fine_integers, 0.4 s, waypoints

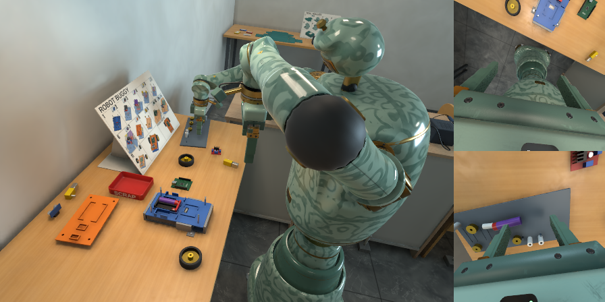R 491 -455 56, 0 0 -100, 0 100 0, 73. L 333 102 350, 0 0 -100, 0 -100 0, 110. Base. Camera 413 679 728, -4 -82 -57, -100 -1 9
49056,-45463,5591,58,31384,-34,7287,33305,10218,35006,-31411,-13,15,11000,0,0,0

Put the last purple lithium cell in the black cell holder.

49163,-46139,5900,-5391,30922,-25,2971,33329,10234,34990,-31414,-14,8,11000,5,11,0
